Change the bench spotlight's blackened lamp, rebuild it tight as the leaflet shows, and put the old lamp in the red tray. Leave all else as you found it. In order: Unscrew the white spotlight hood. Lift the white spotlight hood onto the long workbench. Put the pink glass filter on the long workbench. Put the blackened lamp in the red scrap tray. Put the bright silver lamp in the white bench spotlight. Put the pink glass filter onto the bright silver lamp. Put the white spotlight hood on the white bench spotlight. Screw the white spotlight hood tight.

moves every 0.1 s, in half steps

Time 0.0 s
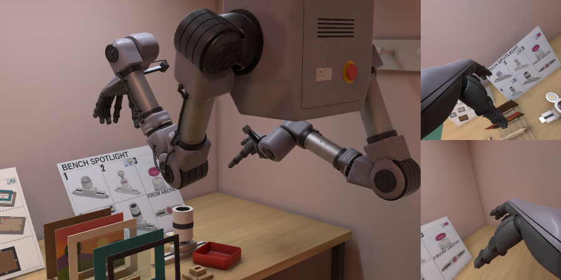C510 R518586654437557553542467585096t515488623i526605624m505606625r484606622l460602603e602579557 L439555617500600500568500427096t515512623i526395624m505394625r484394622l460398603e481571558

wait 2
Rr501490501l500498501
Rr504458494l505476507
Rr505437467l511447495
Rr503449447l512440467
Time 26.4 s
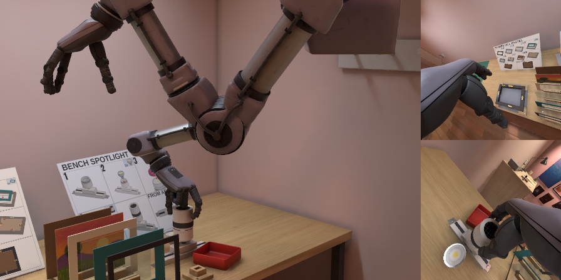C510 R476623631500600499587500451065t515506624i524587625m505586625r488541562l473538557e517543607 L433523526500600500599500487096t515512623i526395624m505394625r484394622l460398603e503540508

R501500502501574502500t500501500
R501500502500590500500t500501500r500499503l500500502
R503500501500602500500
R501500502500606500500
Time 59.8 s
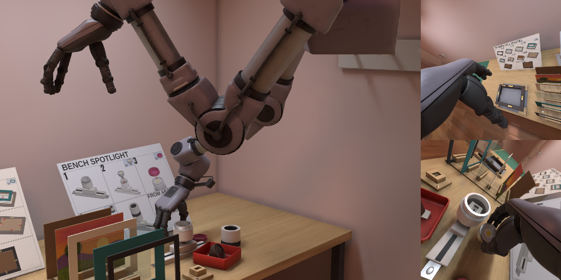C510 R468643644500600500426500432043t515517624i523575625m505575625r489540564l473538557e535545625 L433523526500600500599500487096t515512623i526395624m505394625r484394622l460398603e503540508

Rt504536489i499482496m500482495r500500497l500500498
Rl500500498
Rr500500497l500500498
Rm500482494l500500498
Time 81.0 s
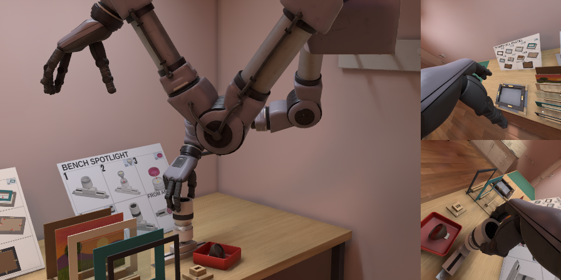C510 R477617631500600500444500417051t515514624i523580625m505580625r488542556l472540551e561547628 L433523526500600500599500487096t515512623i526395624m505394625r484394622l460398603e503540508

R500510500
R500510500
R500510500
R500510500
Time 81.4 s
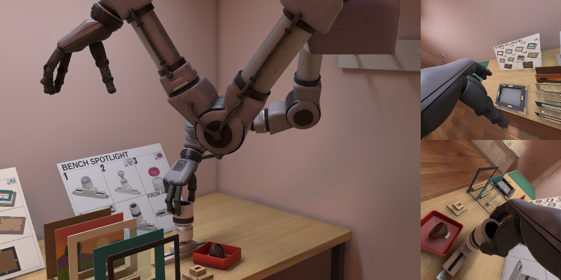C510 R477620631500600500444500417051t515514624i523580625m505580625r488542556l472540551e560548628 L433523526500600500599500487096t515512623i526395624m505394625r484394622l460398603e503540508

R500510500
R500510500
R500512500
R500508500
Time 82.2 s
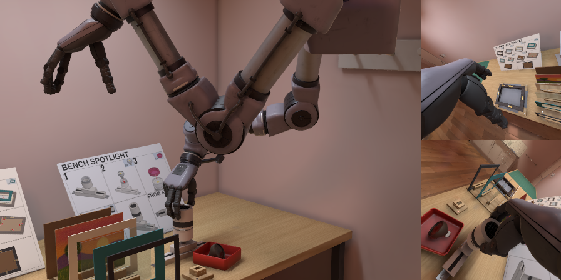C510 R477623631500600500443500418051t515514624i524580625m505580625r488542556l472540551e559548626 L433523526500600500599500487096t515512623i526395624m505394625r484394622l460398603e503540508

R502502499500528500500
R500502500500544500500
R502502499500560500500
R502502499502578499500
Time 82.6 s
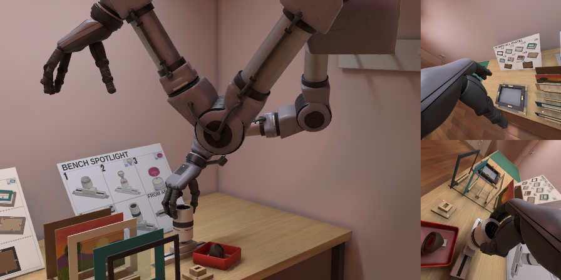C510 R477623631500600500417500444051t515515624i524580625m505580625r488542556l472540551e567549624 L433523526500600500599500487096t515512623i526395624m505394625r484394622l460398603e503540507

R502502499502594499500
R502502499501600502500
R502502499501602502500
R502502499502602499500
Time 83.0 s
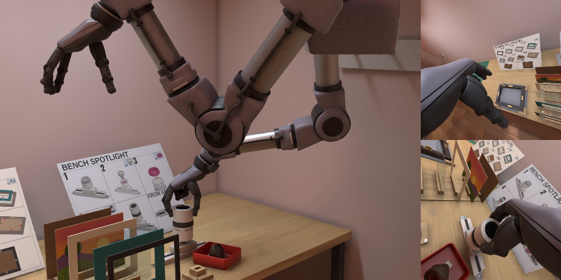C510 R477623631501600500401501516051t515515624i524580625m505580625r488542556l472540551e575553608 L433523526500600500599500487096t515512623i526395624m505394625r484394622l460398603e503540507

R502502499502600499500
R502502499502598499500
R502502499502600499500
R500502500502600499500
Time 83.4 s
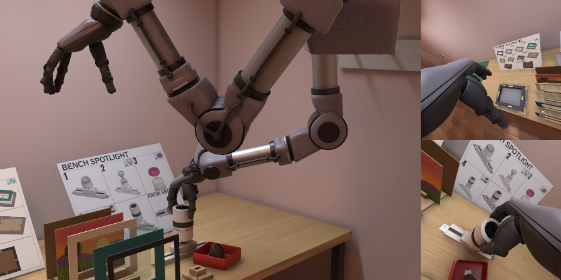C510 R477623631500600499439501579051t515515624i524581625m505580625r488542556l472540551e570556592 L433523526500600500599500487096t515512623i526395624m505394625r484394622l460398603e503540508

R500502500502602499500
R500502500501600497500
R500502500501600497500
R502502499501602497500
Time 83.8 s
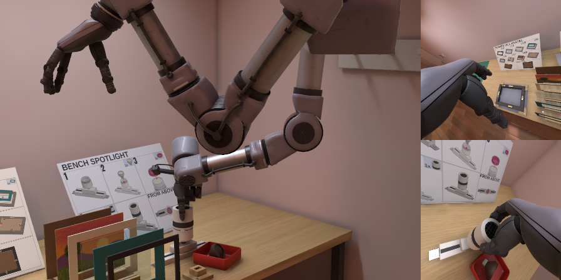C510 R476623631500600499510501600051t515514624i524580625m505580625r488542556l472540551e553556585 L433523526500600500599500487096t515512623i526395624m505394625r484394622l460398603e503540508

R502502499499602498500
R500502500499600498500
R500502500499598498500
R501502502499600498500
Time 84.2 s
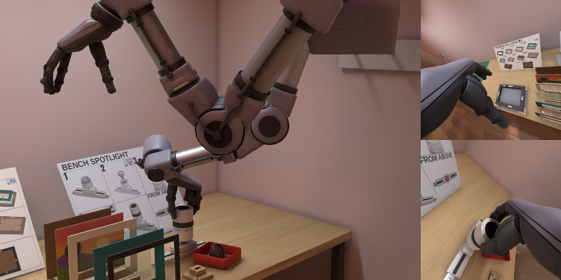C510 R476623631500600499575501566051t515514624i524580625m505580625r488542556l472540551e534552589 L433523526500600500599500487096t515512623i526395624m505394625r484394622l460398603e503540508

R503502501499596498500
R502502499499584498500
R502502499499568498500t503525495i499487498m500487497
R502502499497542499500t501509499i500496499m500496499
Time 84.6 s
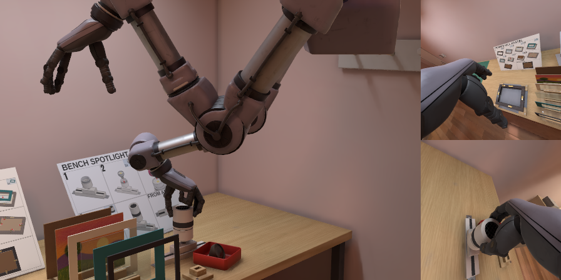C510 R476623631500600499599500513051t515514624i524580625m505580625r488542556l472540551e521547597 L433523526500600500599500487096t515512623i526395624m505394625r484394622l460398603e503540508

R502502499498520501500t500499500i500501500m500501500
hold
Ri500501500m500501500
Rt500501500i500501500m500501500
Rt500498500i500503500m500503500
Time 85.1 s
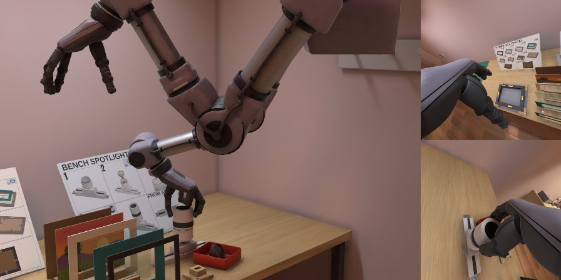C510 R476623631499600499600501509056t515511624i524582625m505582625r488542556l472540551e520546599 L433523526500600500599500487096t515512623i526395624m505394625r484394622l460398603e503540508

Rt500493500i501506500m500506500r500499503l500499502
Rm500505500r500499505l501498505
R498500501500496500500t500497500i500502500m500502500r500499505l501497505
R498500501500470500500t500501500i500499500r500499506l500498505
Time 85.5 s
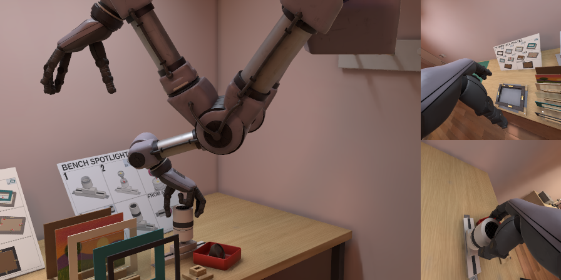C510 R476623631499600499599501513067t515506624i524587625m505587625r488541561l473538556e520546599 L433523526500600500599500487096t515512623i526395624m505394625r484394622l460398603e503540508

R500500500500436500500t500502500m500499500r500499505l500499504
R504500498500414500500r500499504l500500503
R502500499500404500500
R500500500503398501500t500501500
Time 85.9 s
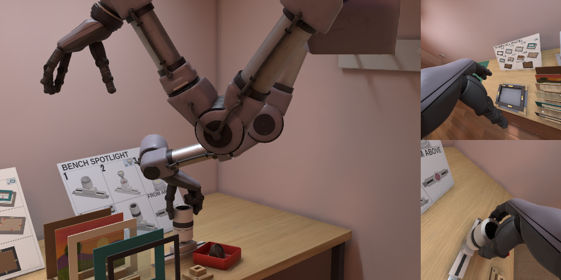C510 R476623631501600498571501570064t515507624i524586625m505586625r489540566l473537559e530551591 L433523526500600500599500487096t515512623i526395624m505394625r484394622l460398603e503540508

R499500498503398501500
R501500497501396502500
R502500499501398502500
R503500501501398502500
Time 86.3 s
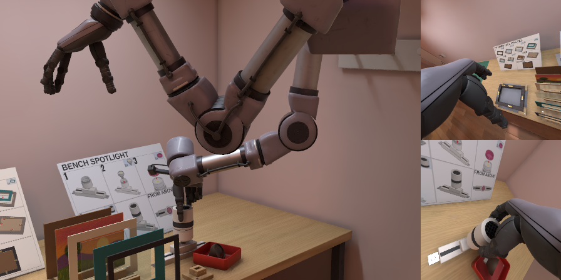C510 R477623631502600499501501600064t515508624i524586625m505586625r489540566l473537559e550556585 L433523526500600500599500487096t515512623i526395624m505394625r484394622l460398603e503540507

R500500500501398502500
R500500500499398503500
R501498502499396503500
R501498502499398503500
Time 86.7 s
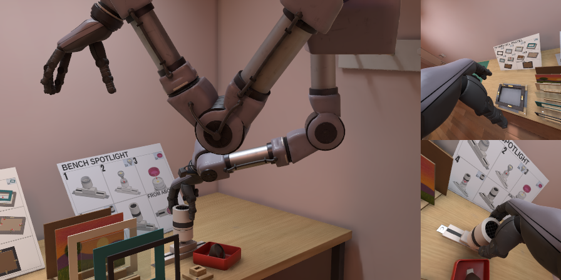C510 R477623631502600500431501572064t515508624i524586625m505586625r489540566l473537559e568556590 L433523526500600500599500487096t515512623i526395624m505394625r484394622l460398603e503540507

R500498500499398503500
R500498500499396503500
R501498502499396503500
R499498503498396501500
